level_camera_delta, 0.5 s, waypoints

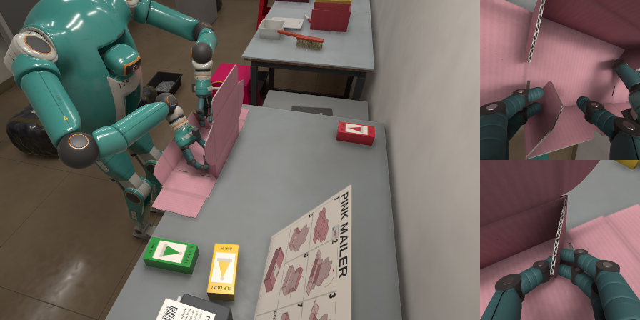R -139 702 686, 48 77 -43, -65 -2 -76, 0, tips 0 -10 144, 12 6 144, -12 3 144. L -152 658 876, -2 90 -43, -17 -42 -89, 46, tips 0 31 146, 12 -30 146, -12 -33 147. Base. Camera 726, -2 70 71, 100 3 0

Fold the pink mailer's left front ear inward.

R500518497501500504501t500523487i500483494m500485492 L512484523492491503498t500500500i500499500m500504500 B500500500
